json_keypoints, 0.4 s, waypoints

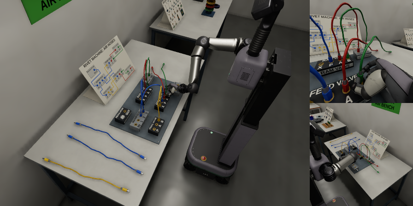R 480 155 60, 56 48 -67, 67 -74 3, 6, tips 18 26 90, 15 50 92, 5 38 53, -8 37 47. Base. Camera 184 1124 1118, 23 -61 -76, -92 -40 4
{"arm": {"points": [412.7, 96.9, 140.4, 471.5, 164.4, 59.5, 488.8, 145.3, 60.3], "thumb": [18.4, 25.9, 89.8], "index": [15.2, 50.4, 92.1], "middle": [5.3, 38.2, 52.9], "ring": [-8.3, 36.8, 47.0]}, "base": [0.0, 0.0, 0.000]}

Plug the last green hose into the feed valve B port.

{"arm": {"points": [410.0, 100.1, 141.4, 470.1, 166.7, 60.5, 488.0, 145.9, 61.3], "thumb": [18.3, 25.6, 88.8], "index": [15.3, 52.4, 91.6], "middle": [5.4, 38.1, 52.9], "ring": [-8.3, 36.7, 47.1]}, "base": [-0.1, -0.2, 0.000]}
